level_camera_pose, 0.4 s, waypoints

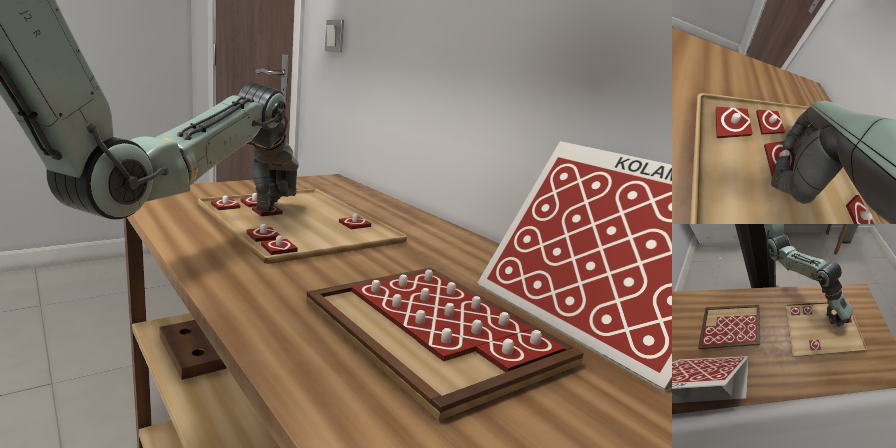R -122 329 1070, 0 100 0, 19 0 98, 5, tips 22 39 129, 24 74 131, 8 53 89, -13 48 79. Base. Camera 340, 2 31 95, 100 -7 0
R470582517500600500519500598005t500500500i500500500m500500500r500500500 B500500500

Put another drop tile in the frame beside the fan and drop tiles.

R470582517500600500519500598000t500503499i500494499
